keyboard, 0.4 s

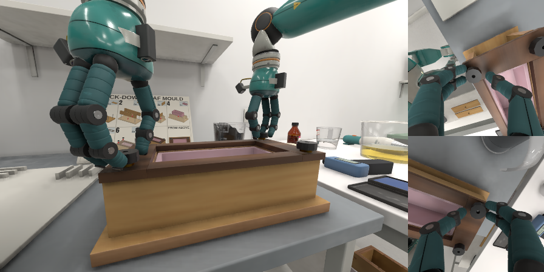R 147 41 347, 1 100 3, 76 -3 65, 34, tips 0 -26 145, 12 25 146, -12 26 147. L -96 41 166, 0 100 -1, 23 1 97, 34, tips 0 26 146, 12 -25 147, -12 -25 146. Base. Head 7 9. Camera 172, 0 15 99, 100 0 0

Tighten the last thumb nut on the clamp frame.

R> d2 k1 q50 L> a2 s1 q50
